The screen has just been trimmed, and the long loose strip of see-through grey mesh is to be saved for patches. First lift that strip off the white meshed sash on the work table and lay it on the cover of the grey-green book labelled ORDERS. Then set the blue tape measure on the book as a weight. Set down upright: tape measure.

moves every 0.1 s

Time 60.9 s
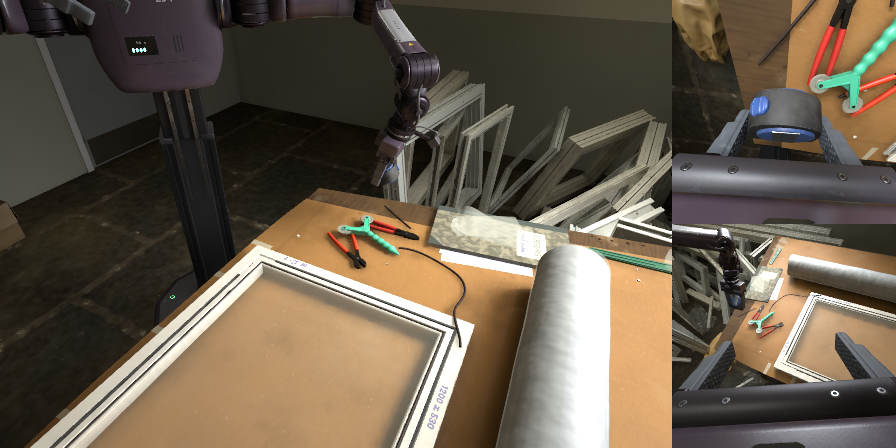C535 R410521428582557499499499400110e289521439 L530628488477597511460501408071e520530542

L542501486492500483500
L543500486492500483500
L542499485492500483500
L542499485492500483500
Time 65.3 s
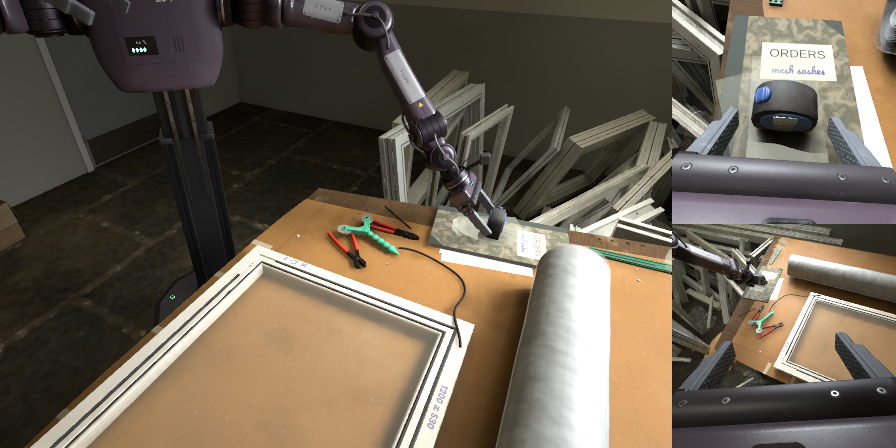C535 R410521428583556499499499400110e289521439 L597646465565570472460500408097e520540526

L472466513
L471464513
L475468510
L482477507
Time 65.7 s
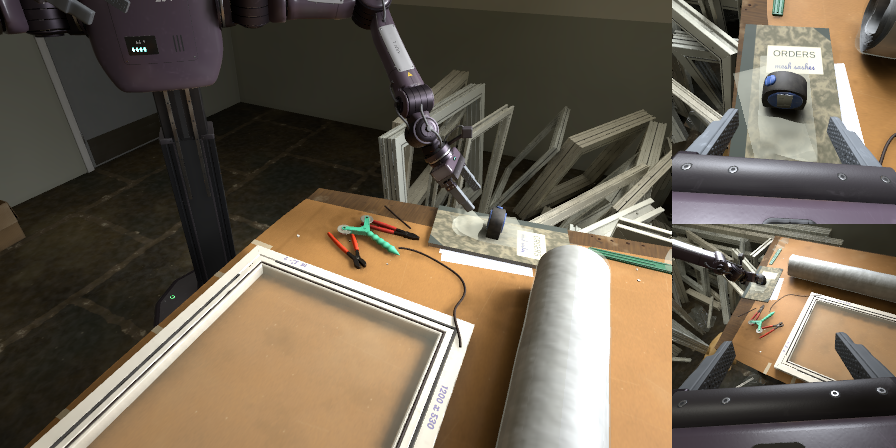C535 R410521428583556499499498400110e289521439 L586631470565570472460500408097e519532545

L490487504
L496494502
hold
hold
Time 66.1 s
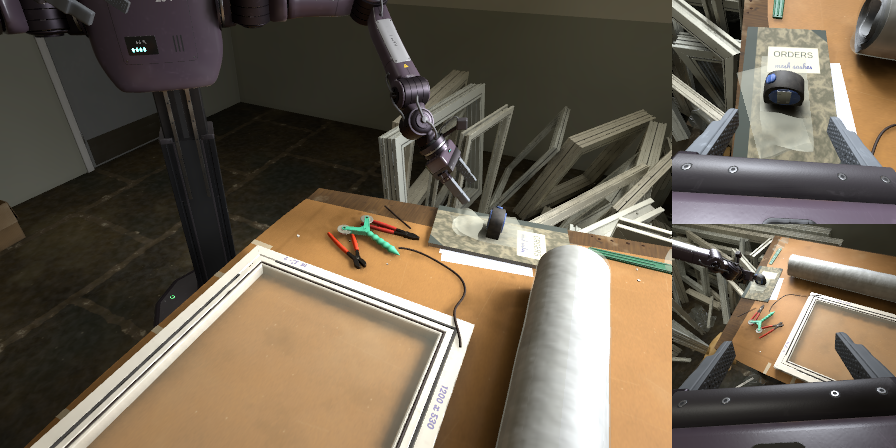C535 R410521428582557499499499400110e289521439 L583628471565570472460500408097e518531549

hold
hold
hold
hold
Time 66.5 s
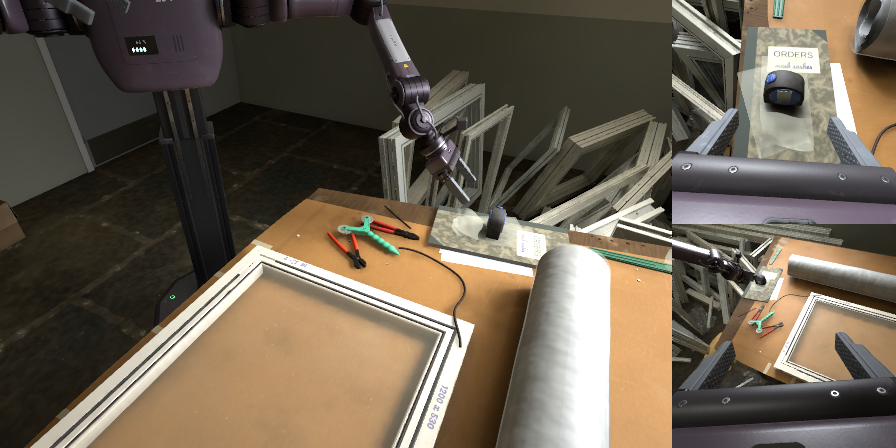C535 R410521428583556499499498400110e289521439 L583628471565570472460500408097e518531549

hold
hold
hold
hold
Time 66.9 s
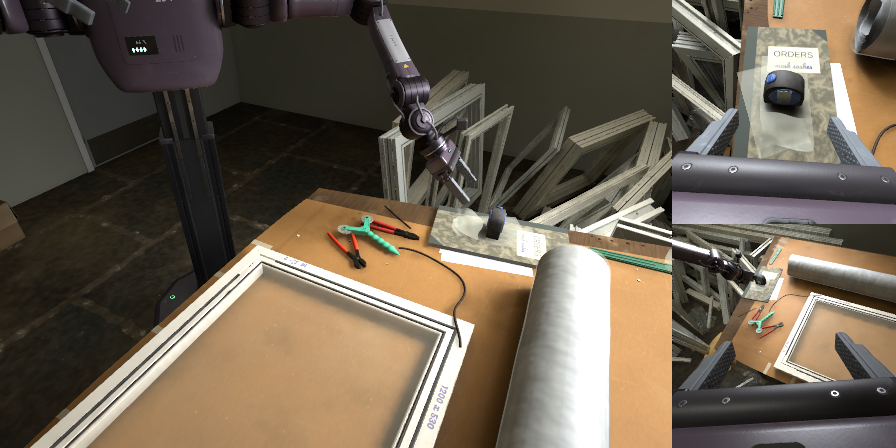C535 R410521428583556499499498400110e289521439 L583628471565570472460500408097e518531549

hold
hold
hold
hold
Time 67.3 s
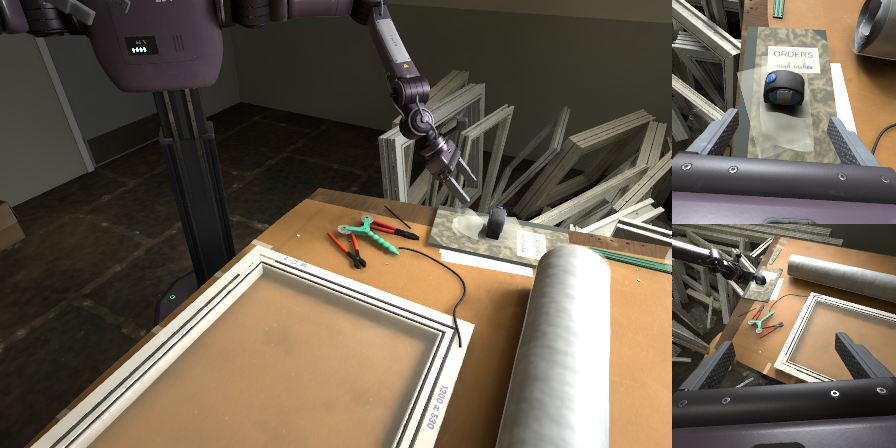C535 R410521428583556499499498400110e289521439 L583628471565570472460500408097e518531549

done
